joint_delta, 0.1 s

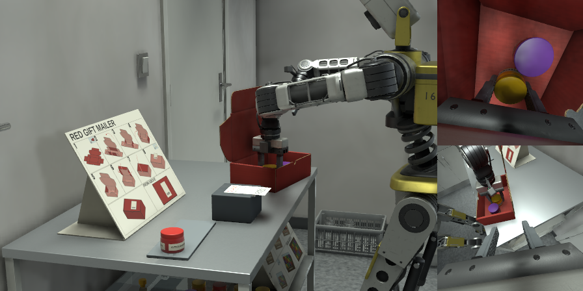R joints 85 60 -89 75 136 -73 -80, 509 -262 1018, 6 74 -67, 100 -7 0, 50. L joints 78 6 -100 73 81 -76 -26, 462 -16 846, 0 0 -100, -100 7 0, 55. Torso joints 439. Base. Camera -383 1810 1355, 49 -85 -20, -87 -49 -2

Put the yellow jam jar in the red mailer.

R500500500500500500500500 L499499500499499501499518 B500500500
